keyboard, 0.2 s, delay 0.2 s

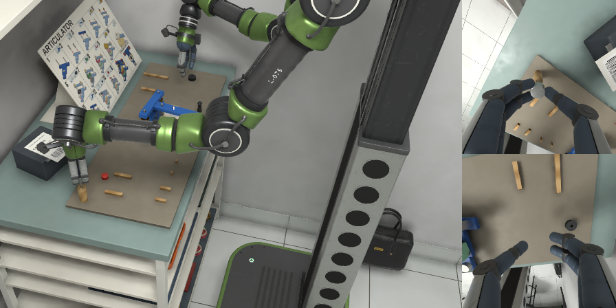R -76 978 1452, -1 100 -1, 25 1 97, 34, tips 0 -26 146, 12 25 147, -12 25 146. L -316 981 944, 0 100 0, -31 0 95, 14, tips 0 16 145, 12 -15 146, -12 -15 146. Base. Camera 1947, 5 68 73, 100 -8 0

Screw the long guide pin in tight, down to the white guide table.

R> d4 f9 w16 x1 L> x14
